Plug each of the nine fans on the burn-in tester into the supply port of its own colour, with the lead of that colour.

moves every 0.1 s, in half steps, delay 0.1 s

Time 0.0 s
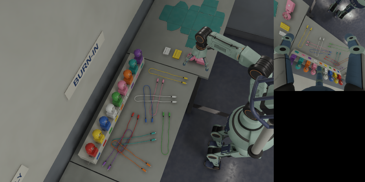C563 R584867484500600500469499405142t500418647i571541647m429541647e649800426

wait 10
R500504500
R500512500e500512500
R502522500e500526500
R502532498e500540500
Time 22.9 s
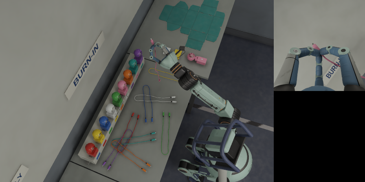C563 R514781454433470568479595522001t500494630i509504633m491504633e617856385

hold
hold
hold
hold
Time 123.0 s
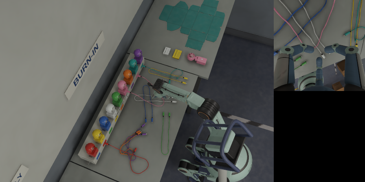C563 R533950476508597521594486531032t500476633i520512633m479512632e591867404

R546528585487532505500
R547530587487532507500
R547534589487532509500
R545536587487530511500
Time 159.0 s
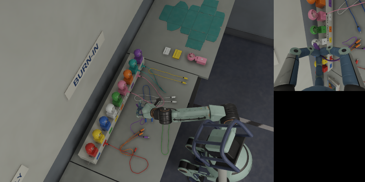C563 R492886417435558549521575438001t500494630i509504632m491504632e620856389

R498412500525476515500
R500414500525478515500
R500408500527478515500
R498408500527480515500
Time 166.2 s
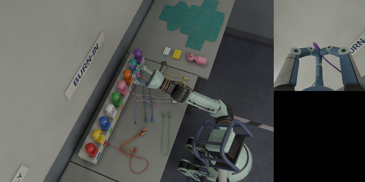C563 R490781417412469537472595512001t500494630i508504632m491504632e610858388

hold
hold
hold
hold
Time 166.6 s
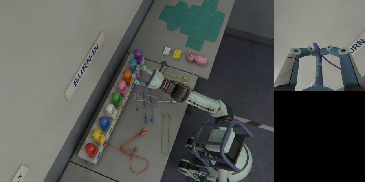C563 R490781417412469537472595512001t500494630i508504632m491504632e610858388

hold
hold
hold
hold
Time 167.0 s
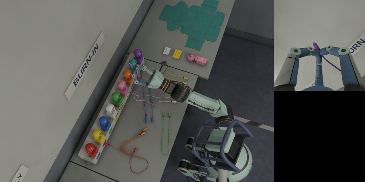C563 R490781417412469537472595512001t500494630i508504632m491504632e610858388

hold
hold
hold
hold
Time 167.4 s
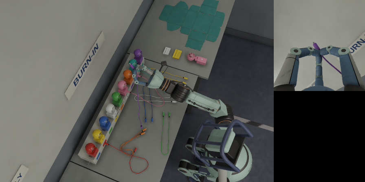C563 R490781417412469537472595512001t500494630i508504632m491504632e610858388

hold
hold
hold
hold
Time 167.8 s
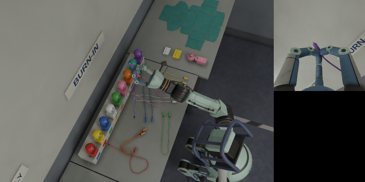C563 R490781417412469537472595512001t500494630i508504632m491504632e610858388

hold
hold
hold
hold
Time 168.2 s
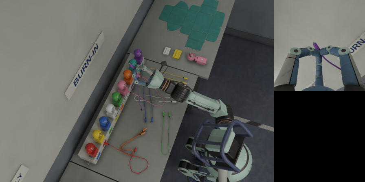C563 R490781417412469537472595512001t500494630i508504632m491504632e610858388

hold
hold
hold
hold
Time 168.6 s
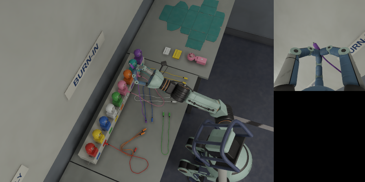C563 R490781417412469537472595512001t500494630i508504632m491504632e610858388

hold
hold
hold
hold
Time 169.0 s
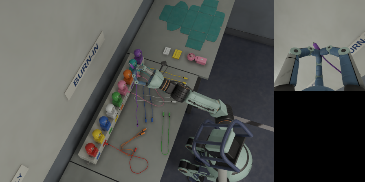C563 R490781417412469537472595512001t500494630i508504632m491504632e610858388

hold
hold
hold
hold
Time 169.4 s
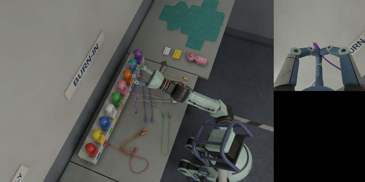C563 R490781417412469537472595512001t500494630i508504632m491504632e610858388

hold
hold
hold
hold
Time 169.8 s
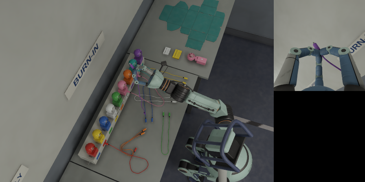C563 R490781417412469537472595512001t500494630i508504632m491504632e610858388

hold
hold
hold
hold
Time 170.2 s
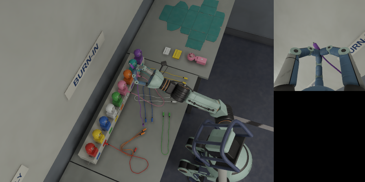C563 R490781417412469537472595512001t500494630i508504632m491504632e610858388

hold
hold
hold
hold
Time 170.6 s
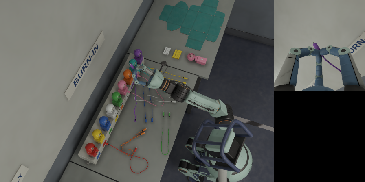C563 R490781417412469537472595512001t500494630i508504632m491504632e610858388

hold
hold
hold
hold
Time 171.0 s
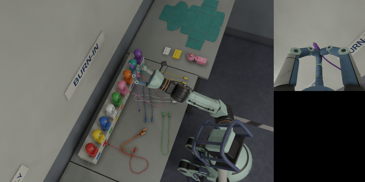C563 R490781417412469537472595512001t500494630i508504632m491504632e610858388

hold
hold
hold
hold
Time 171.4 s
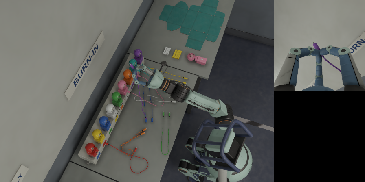C563 R490781417412469537472595512001t500494630i508504632m491504632e610858388

hold
hold
hold
hold
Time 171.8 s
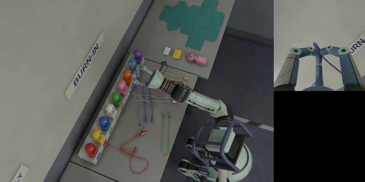C563 R490781417412469537472595512001t500494630i508504632m491504632e610858388

hold
hold
hold
hold
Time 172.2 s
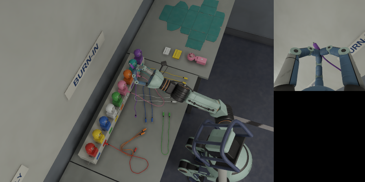C563 R490781417412469537472595512001t500494630i508504632m491504632e610858388

hold
hold
hold
hold
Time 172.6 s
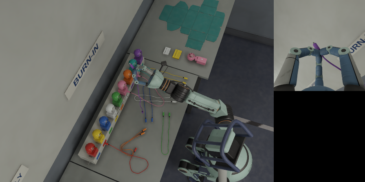C563 R490781417412469537472595512001t500494630i508504632m491504632e610858388

hold
hold
hold
hold
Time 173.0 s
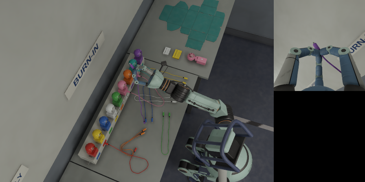C563 R490781417412469537472595512001t500494630i508504632m491504632e610858388

hold
hold
hold
hold
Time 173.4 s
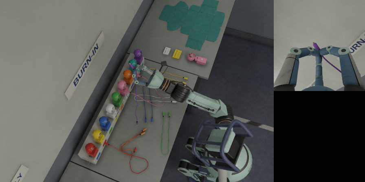C563 R490781417412469537472595512001t500494630i508504632m491504632e610858388

hold
hold
hold
hold
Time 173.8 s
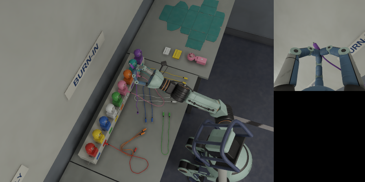C563 R490781417412469537472595512001t500494630i508504632m491504632e610858388

hold
hold
hold
hold
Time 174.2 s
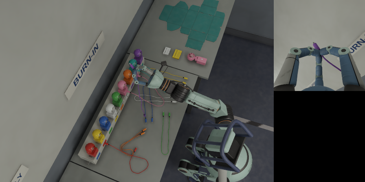C563 R490781417412469537472595512001t500494630i508504632m491504632e610858388

hold
hold
hold
hold
